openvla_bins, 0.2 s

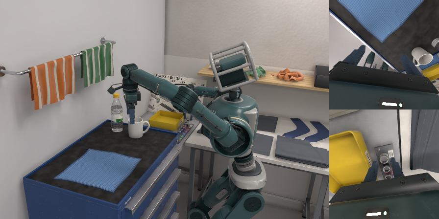R 161 59 2296, -2 93 37, 93 16 -33, 37. L -152 31 1490, -2 93 37, -21 -37 90, 101. Base. Camera 973, 2 -93 -37

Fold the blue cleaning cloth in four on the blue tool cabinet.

123 109 108 128 128 128 85 128 128 128 129 65 102 223 128 128 128
